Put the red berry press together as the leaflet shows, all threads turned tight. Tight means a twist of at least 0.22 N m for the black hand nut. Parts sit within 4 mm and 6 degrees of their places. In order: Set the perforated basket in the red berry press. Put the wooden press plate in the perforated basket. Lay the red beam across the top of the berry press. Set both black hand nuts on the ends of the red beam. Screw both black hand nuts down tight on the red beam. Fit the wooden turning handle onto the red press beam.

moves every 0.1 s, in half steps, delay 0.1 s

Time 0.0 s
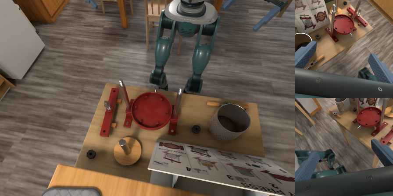C559 R461587411565558451434511426110e423597501 L568582368435565461447498585110e665589396

hold
B505501504
B518504513
B533509524
B543512531
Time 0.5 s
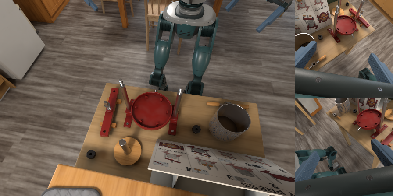C559 R462586404566558452436510424110e422597495 L570582364436565459445498583110e666589395

B544512531
B537509526
B523506517
hold
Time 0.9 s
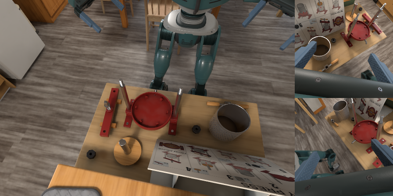C559 R468587377570558459443511419110e420597464 L579583347440566454438497578110e672589386

hold
hold
hold
hold
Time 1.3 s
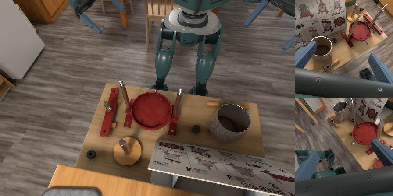C559 R469587377570558459443511419110e420597461 L580582347440565454437498578110e673589386

hold
hold
hold
R495506490 L502510498
R491512479500502502500 L502524496500502500492
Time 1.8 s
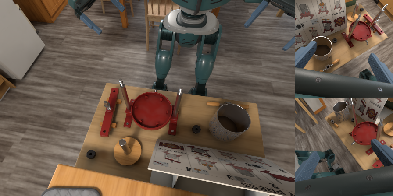C559 R469587377570558459443511418110e420597461 L580583347440565454437498578110e673589386

R485524459500504502500 L503544490500504498500
R478534439500504502488 L505560486500504498479
R473542424500506504500 L505572484500506498500
R472546416500510506479 L503578484502508498476
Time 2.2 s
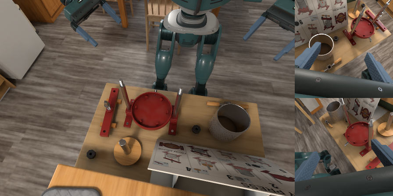C559 R465593366568559457441510420105e419591459 L581594344440566455439498579089e677590392

R474550410500510506500 L503580482502508498500
R478550407499510508488e500394440 L501578480500508498476
R481550405499512508500 L501578480500508498500
R487548405498512506490 L499578480500506498477
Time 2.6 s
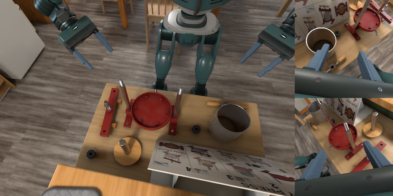C559 R460604346562563453435507424079e417569449 L581612340438567460445499583056e679591398

R493548404498512506500 L497580480500506498500
R499548404499512508489 L497578480500506498500
R509548405499512508500 L494572478500506498500
R518548407500512506495 L493566480500506498500
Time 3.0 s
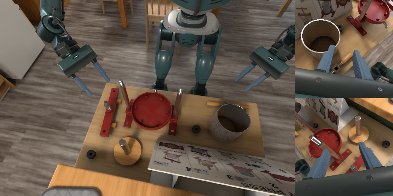C559 R458615325554566448428504430060e421557428 L580629335437569463449500586037e677598398

R524550408500510504500 L491548485
R530550414498508504500e542510409 L491528491
R533550428498506504500e543510421
R534546444498504502500e549500428 L500502500
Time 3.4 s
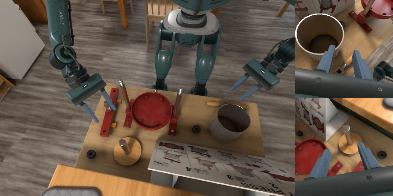C559 R463625308549568445424501435056e430558407 L579638332437569464451500587037e674606396

R527534462e544494445
R516520477e534490466 L500500500
R507510491e519492483
R502502498e504498498
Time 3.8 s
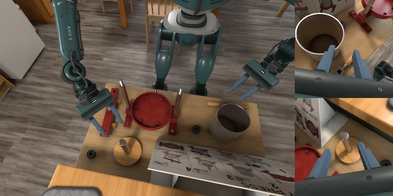C559 R469633298547568444423500436056e439558394 L579638332437569464451500587037e674606396

R500500500500502500500
hold
hold
L493504490
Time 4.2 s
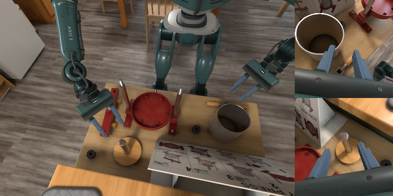C559 R469633298546568444423500437056e439557394 L579638332437569464451500587037e674606396

L487508481502500498500
L478520475
L470530476
L466536478
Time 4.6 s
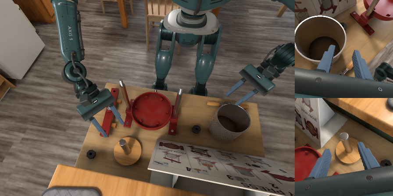C559 R469633298546568444423500437056e439557394 L575642328438570465451500587037e670611393

L467536480
L469534484
L473530486
L479522487
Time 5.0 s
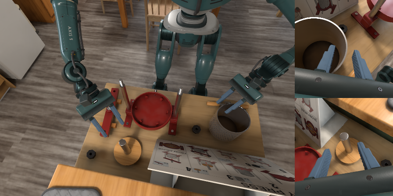C559 R469633298546568444423500437056e439557394 L568650324438570465451500587037e662620389

L485516491
L492510497
hold
hold
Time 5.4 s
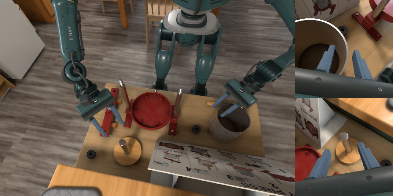C559 R469633298546568444423500437056e439557394 L565653322438570465451500587037e659623387

hold
L500500500500500500462
hold
hold
hold
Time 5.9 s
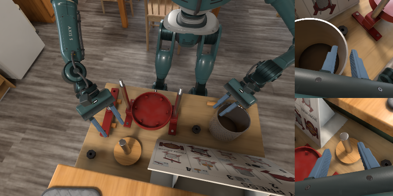C559 R469633298546568444423500437056e439557394 L565653322438570465451500587023e659623387

hold
hold
hold
hold
L500492500
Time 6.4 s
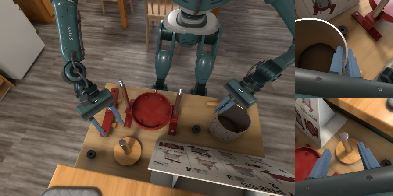C559 R469633298546568444423500437056e439557394 L565653322438570465451500587008e659623387

L500482500
L500460496
L497434490
L487416481
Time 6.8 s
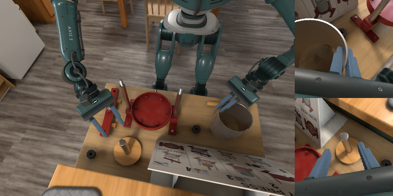C559 R469633298546568444423500437056e439557394 L565647322438570466451499587008e659622386

L472410470498500500500
L457414461
L443424458
L429432459
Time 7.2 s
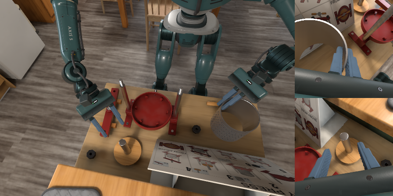C559 R469633298546568444423500437056e439557394 L557628315437570465451499587008e652619375

L419440461
L414448468
L408454474
L404460481
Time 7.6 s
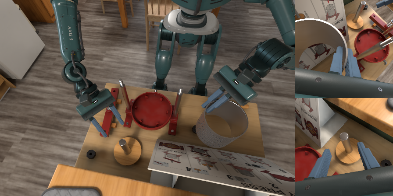C559 R469633298546568444423500437056e439557394 L539616307437570466451499587008e633614360

L401464487
L400470497496498502500
L398476507
L399484519
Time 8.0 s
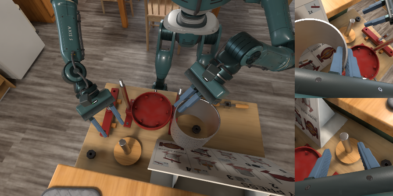C559 R469633298546568444423500437056e439557394 L516609305437570465451499587008e613608352

L402494531
L409510546
L424528561
L445544574
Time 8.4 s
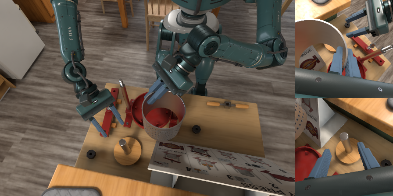C559 R469633298546568444423500437056e439557394 L495609313437569464450500587008e596605352

L467556578
L483560577500502502500
L495558569
L502546552
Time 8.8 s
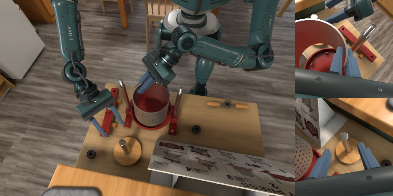C559 R469633298546568444423500437056e439557394 L489622329437569464450500587008e592613356

L504530534
L503516518
L501506508
hold
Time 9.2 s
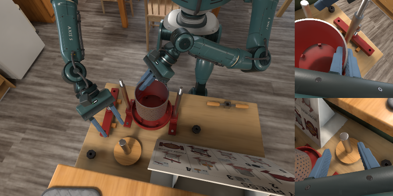C559 R469633298546568444423500437056e439557394 L489628336437569465451499587008e594619359

hold
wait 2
L502506500
L500516502498500498500
L500524502
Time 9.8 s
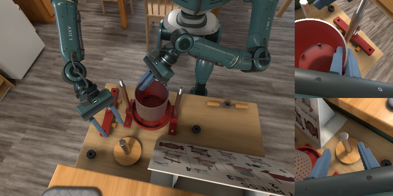C559 R469633298546568444423500437056e439557394 L489630336437569464451500587008e594619359

L500526502
L502526500
L502522500
L502516500
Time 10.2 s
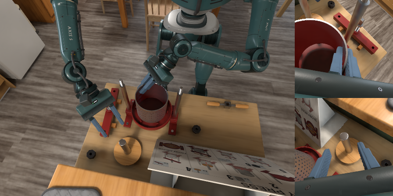C559 R469633298546568444423500437056e439557394 L489635336437569464451500587008e595622361

L500510500
L500504500
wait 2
R500498502
R492494507
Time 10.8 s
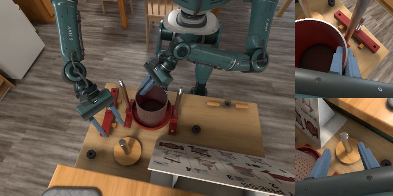C559 R469633298546568444423500437056e439557394 L489638336437569464451501587008e595623361

R479484513
R466474524502500500500e478488532
R456464537504502500500e469484546
R449458548e464484561
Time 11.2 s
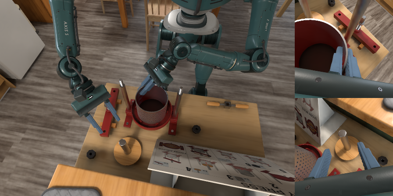C559 R464630302546569444423500437056e437555398 L489637336437569464451501587008e595623361

R444456560504502500500e461486573
R441458570506504500500e458492585 L500500500
R441460578506504500500e458500591
R449464582506504500500e461514597
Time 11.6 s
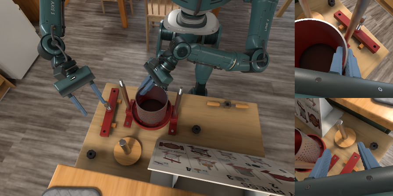C559 R452620314545570445421502439056e428552414 L489638336437569464451501587008e595623361

R456472583506506498500e465526599
R464480583506506498500e471538596
R473488576504506500500e476552590
R483494567504506502500e482566581
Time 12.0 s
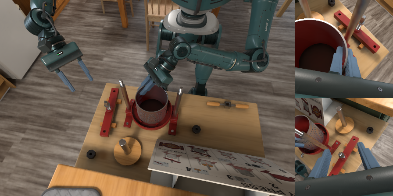C559 R442613333544571445419505442056e420558436 L489638336437569464451501587008e595623361

R490498557502506502500
R495500542500508502500
R502500532498508502500
R506500522496508502500
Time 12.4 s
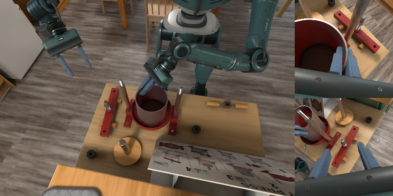C559 R439612345540572443416504447056e417573451 L489638336437569464451501587008e595623361

R507500514496508502500e505566516
R506498506496506502500e505552512
R506496502496506500500
R504496502496504500500e504528504
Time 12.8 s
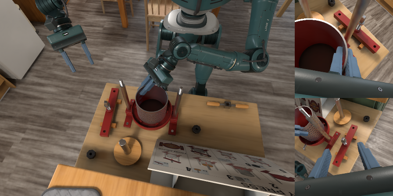C559 R441612348535570438413501451056e418587456 L489638336438569464451501587008e595623361

Re504524498
hold
hold
hold
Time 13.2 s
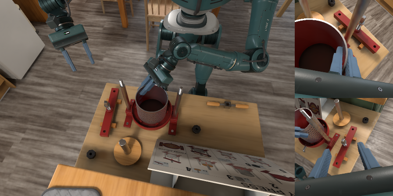C559 R441611348534569436412500453056e418592456 L489638336437569464451501587008e595623361

hold
Re504522494
Re507544487
Re513560479
R502502500e516564477
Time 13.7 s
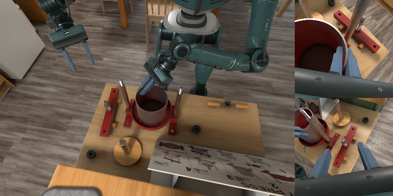C559 R441611349534569436412500453056e419597455 L489638336438569464451501587008e595623361

Re520564471
Re524564466
Re529566460
Re531560456
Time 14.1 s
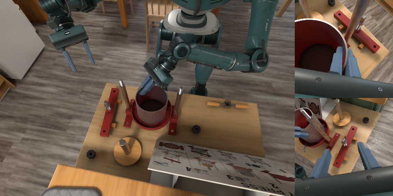C559 R441611349534569436412500453056e424611448 L489638336438569464451501587008e595623361

R502500500e529548460
Re516526477
hold
hold
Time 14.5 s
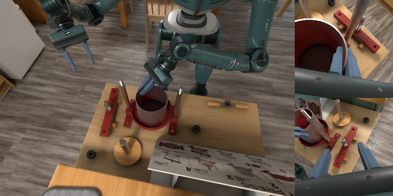C559 R441611349534569436412500453056e429622441 L489638336437569464451501587008e595623361

hold
L500502500500500502522
hold
hold
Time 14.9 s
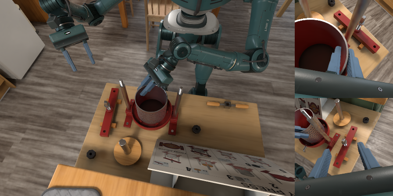C559 R441611349534569436412500453056e429622441 L489638336437569464451500587018e595623361

hold
hold
hold
R502502496 L502496500
R507506485 L506486504
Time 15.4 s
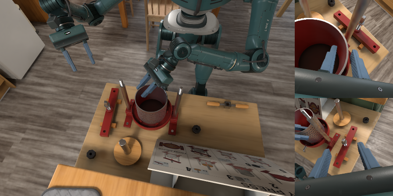C559 R441611348534569436412500453056e429622441 L489638336437569464451500587030e595623361

R516512471500498500500 L512472505
R527520450500496500500 L521456511
R535526431500492500500 L537448513500504500503
R543530419500490498500e521508428 L559444514500508500500
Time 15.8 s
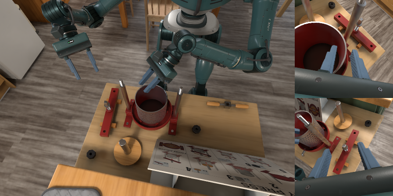C559 R446615340535570437413500451056e430621436 L493630338437569464451500587030e597621360

R546532411498490498500e531512420 L577454513500510500504
R548534408498488500500e535508419 L591476508500510500500e582502502
R548534408498488500500e539504419 L594502502502512500505
R548534408498488500500e543500421 L594524494502514500500
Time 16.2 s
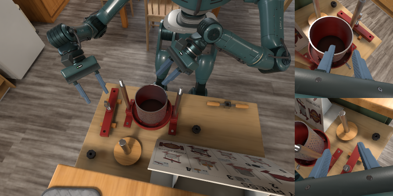C559 R456622320541569440418500443056e436623419 L511622340434568469458500591041e611620358

R546536413500490500500 L589540486500514500505
R541536423500492500500 L583552476500514500500
R534532438498494500500 L576558469500516500505
R523524458 L570562463500514500500
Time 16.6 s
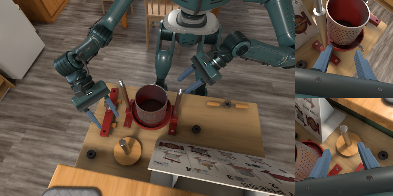C559 R465630302546569444422501437056e445622403 L530632337431568477468500595051e634621365

R513516479 L565562457500514500505
R506508494 L559564452500514500500
R502504498 L554564446500512500500
L552566442500510500500
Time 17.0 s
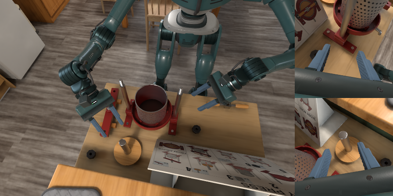C559 R468633298546569443422500437056e448622399 L544645327428568485478499598057e647620372

L546562443498510500500
L534556446498508500500
L521546456500504500500
L508534471
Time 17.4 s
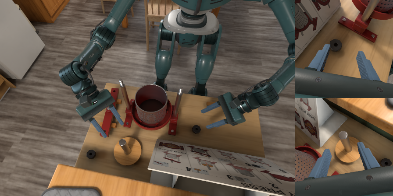C559 R468633298546569443422500437056e448622399 L553658314427568489485499599057e647622374

L499520486
L500510494
hold
L500500500
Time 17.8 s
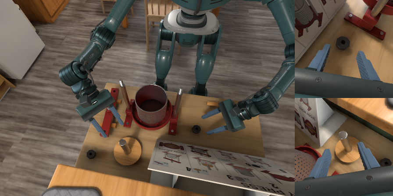C559 R468633298546569443422500437056e448622399 L554662311427568490485499599057e645623373

hold
R502500498500498500500
R505506492
R513514483
R520522475
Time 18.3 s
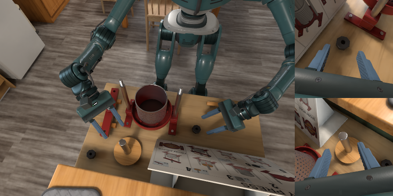C559 R469634297546569444423500436056e449621398 L554662311427568489485499599057e645623373

R524528470
R524534470
R522534472
R518526477
